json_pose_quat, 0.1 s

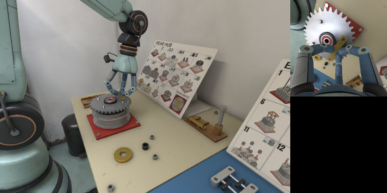R 274 30 105, -23 1 -97, 97 -4 -23, 8, tips 0 -20 133, 7 4 132, -7 5 132. Base. Camera 66 -462 345, 49 76 -42, 84 -54 1
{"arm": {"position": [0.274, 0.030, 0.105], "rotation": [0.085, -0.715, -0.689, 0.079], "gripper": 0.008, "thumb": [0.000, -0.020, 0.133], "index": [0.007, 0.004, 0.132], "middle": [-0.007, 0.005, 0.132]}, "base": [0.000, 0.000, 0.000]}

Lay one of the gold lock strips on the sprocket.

{"arm": {"rotation": [0.085, -0.717, -0.688, 0.079], "gripper": 0.000, "thumb": [0.000, -0.016, 0.131], "index": [0.003, 0.002, 0.129], "middle": [-0.003, 0.002, 0.129]}}
